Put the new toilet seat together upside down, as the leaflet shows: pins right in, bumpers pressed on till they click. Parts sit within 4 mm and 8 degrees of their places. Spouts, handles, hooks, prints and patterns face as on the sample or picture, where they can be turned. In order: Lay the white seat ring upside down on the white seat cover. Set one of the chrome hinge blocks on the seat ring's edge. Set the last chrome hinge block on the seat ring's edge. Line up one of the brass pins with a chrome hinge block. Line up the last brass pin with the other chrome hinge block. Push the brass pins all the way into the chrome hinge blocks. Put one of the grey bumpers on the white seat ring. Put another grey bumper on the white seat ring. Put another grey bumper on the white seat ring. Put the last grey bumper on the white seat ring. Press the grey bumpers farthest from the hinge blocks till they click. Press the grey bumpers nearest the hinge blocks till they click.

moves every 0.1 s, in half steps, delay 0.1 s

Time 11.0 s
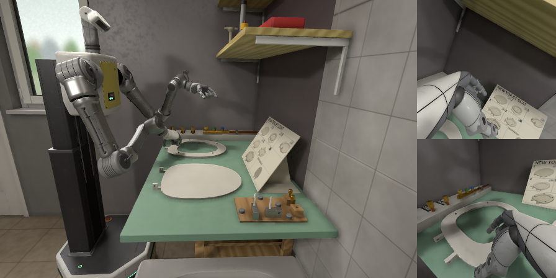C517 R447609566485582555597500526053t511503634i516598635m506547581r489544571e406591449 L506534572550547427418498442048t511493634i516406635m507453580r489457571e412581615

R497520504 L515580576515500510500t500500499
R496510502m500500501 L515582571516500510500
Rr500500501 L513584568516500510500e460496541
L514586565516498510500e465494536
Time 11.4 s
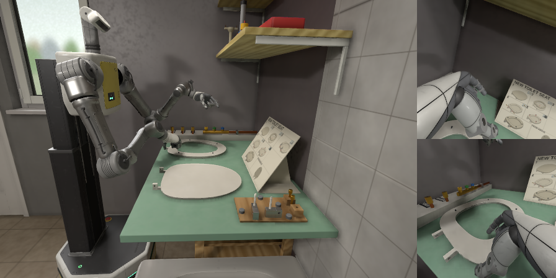C517 R447613567485582555597500526051t511505634i516597635m506547580r490544571e404592449 L510552588546558433418499443048t511493634i516405635m507453580r489457571e402581626

L515588562516498510500
L516592557516500510500
L515596551515500510500
L513596547515500510500
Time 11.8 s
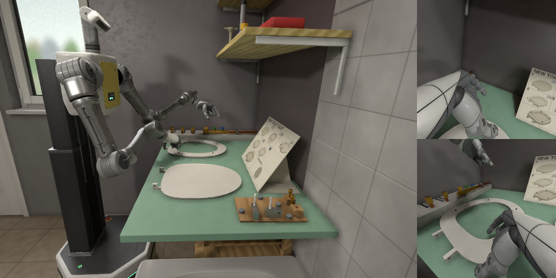C517 R447613567485582555597500526052t511504634i516597635m506547580r490544572e404592449 L513572602541568440418499443049t511494634i516405635m507453580r489457571e395580632

L512600541516500510500
L512600532516500510500
L511596521515500508500
L510584515513498507500
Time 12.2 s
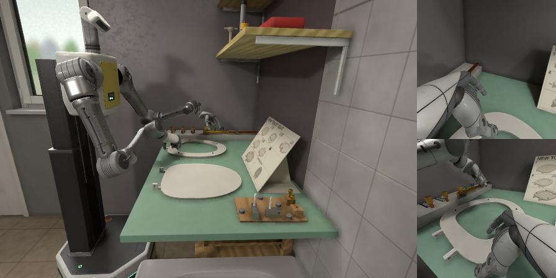C517 R447613567485582555597500526052t511504634i516597635m506547580r490544572e404592449 L516594610535577447417499444049t511494634i516405635m507453580r489457571e392581633

L506570508509498504500
L503554501506500503500
L502540499
L501528497
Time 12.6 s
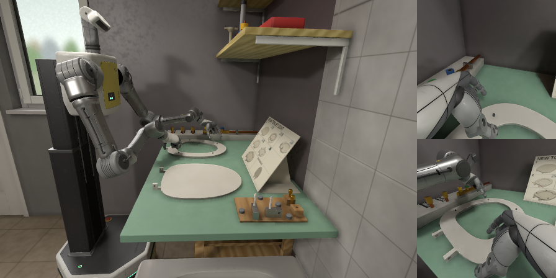C517 R447613567485582555597500526052t511504634i516597635m506547580r490544572e404592449 L518609612533581452417500443049t511494634i516405635m507453580r489457571e392583630

L501518497
L499510498503500501500e504500500
L499502498e504498503
Le503498501
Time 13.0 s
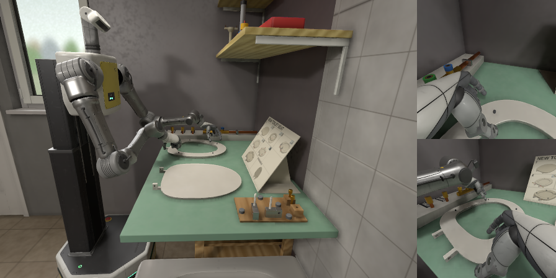C517 R447613567485582555597500526052t511504634i516597635m506547580r490544572e404592449 L518613612532582453417500444049t511494634i516405635m507453580r489457571e393584628

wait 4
R498498496 L498496496
L497494495
hold
hold
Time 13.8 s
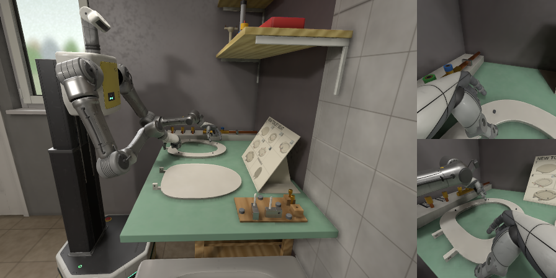C517 R447613567485582555597500526052t511504634i516597635m506547580r490544572e404592449 L518613612532582453418500443049t511494634i516405635m507453580r489457571e393583629

hold
R496504502 L502506495
R495512507 L504514491499498498500
R494524514 L508522485
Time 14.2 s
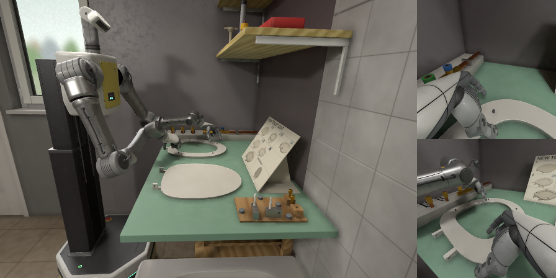C517 R446614567485582555597500526052t511504634i516597635m506547580r490544572e404592449 L519614611532582453418500443049t511494634i516405635m507453580r489457571e393584628

R492530520 L510528481
R492526520 L510526481
R494520514t500502500i500498500 L507522483t501498500i500502500
R497514506t501505500i500494500 L503514489t501494500i500506500
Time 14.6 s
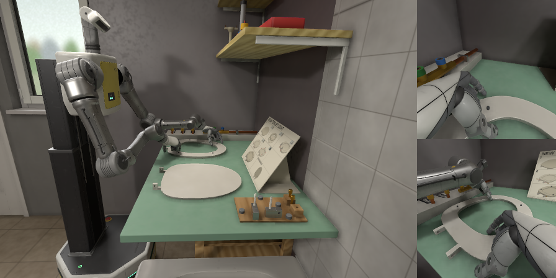C517 R445620571485582555597500526052t511504634i516597635m506547580r490544572e402593453 L521619608533581452418500443049t511494634i516405635m507453580r489457571e394585624

R497506504t501508500i500491500 L501506493t502491500i500509500
R498502501t502510500i500490500 L500500496t502489501i500510500
Rt502510500i500499500 Lt500497500i500504500
Rt500508500i501490500m500500499r500500499 Lt500485498i501516498m500500497r500500498
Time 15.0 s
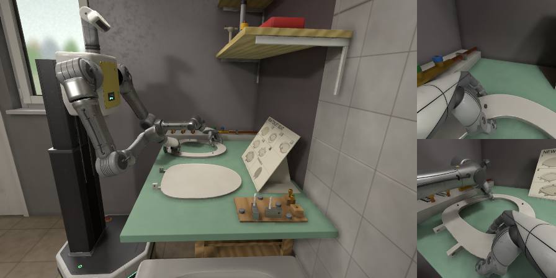C517 R445621572485582555597500526040t512512634i516590635m506547580r490544572e401594454 L522621607533581452418500443034t513484634i516414635m507453580r489457571e395586622

Rt501521497i502475496m500500497r500500497 Lt502469493i503530493r500500497
Rt502536491i504460490 Lt504458488i505541487m500500496r500500497
Rt503540489i504458488m500500497r500500497 Lt504459487i505539487m500500497r500500497
Rt504543487i505456486m500500497r500500497 Lt504456486i505541486m500500497r500500497
